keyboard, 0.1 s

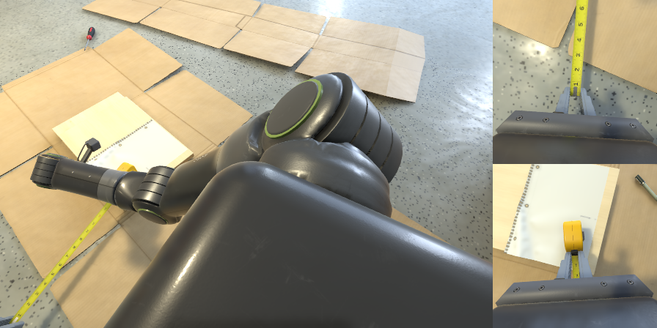R -393 685 390, 17 91 39, 92 0 -40, 12. L -554 733 28, 11 96 24, 91 0 -41, 18. Camera 799, 0 83 55, 100 0 0

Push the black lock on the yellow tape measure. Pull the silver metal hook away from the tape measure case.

R> f1 x2 L> a2 s4 x18
